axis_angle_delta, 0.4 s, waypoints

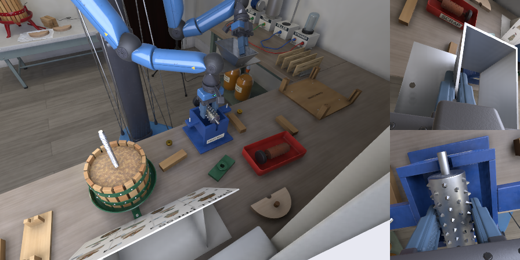R 530 66 136, 0 0 -100, -20 -98 0, 46. L 452 345 286, 59 -40 -70, -20 -91 35, 7. Base. Camera 965 -404 718, -50 46 -74, 66 75 2

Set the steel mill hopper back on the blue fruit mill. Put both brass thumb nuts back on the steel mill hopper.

right position: -0.1 0.0 -3.6; rotation: 0.95 -0.29 -0.11 0.1; gripper: 3.6
left position: -0.1 0.0 0.1; rotation: -1.00 0.00 -0.02 0.3; gripper: 0.0
base: 0.0 0.0 0.0
